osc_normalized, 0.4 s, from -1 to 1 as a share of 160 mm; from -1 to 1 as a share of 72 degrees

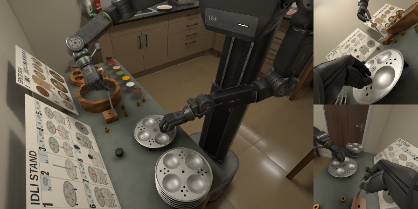R 494 -292 193, -38 22 -90, 50 87 0, 0, tips 12 31 105, 13 46 106, 5 38 55, -8 35 49, -18 34 44. L 392 -47 45, 38 -21 -90, -79 44 -43, 1, tips 13 -33 104, 20 -46 105, 5 -47 106, -8 -34 56, -18 -33 50. Base. Camera 746 297 632, -50 -55 -67, -72 69 -2

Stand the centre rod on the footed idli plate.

[-0.161, 0.437, 0.020, 0.000, 0.000, 0.000, 1.00, 0.000, 0.000, 0.000, 0.000, 0.000, 0.000, 0.000, 0.000, 0.000, 0.000, 0.000, 0.000, 0.000, 0.000, 0.000, 0.000, -0.004, -0.001, 0.000, 0.000, 0.000, 0.52, -0.006, -0.009, 0.001, 0.000, 0.000, 0.000, 0.000, 0.000, 0.000, 0.000, 0.000, 0.000, 0.000, 0.000, 0.000, 0.000, 0.000, 0.000]
